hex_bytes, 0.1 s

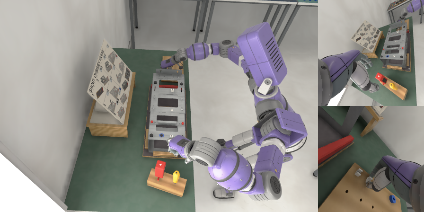R 82 1194 1263, 2 98 19, -100 1 6, 4, tips 15 34 124, 15 62 125, 7 44 64, -10 42 56. L 105 818 411, 0 100 0, 64 0 -77, 60, tips 15 -9 124, 24 -84 125, 6 -84 125, -10 -40 66. Base. Camera 1211, 2 78 62, 100 -3 0

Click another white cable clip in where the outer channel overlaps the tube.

7F97FF7D4800800800FFF8008008008008008008008008008008008008008008008008008005F1800800800800800800800800800800800800800800800
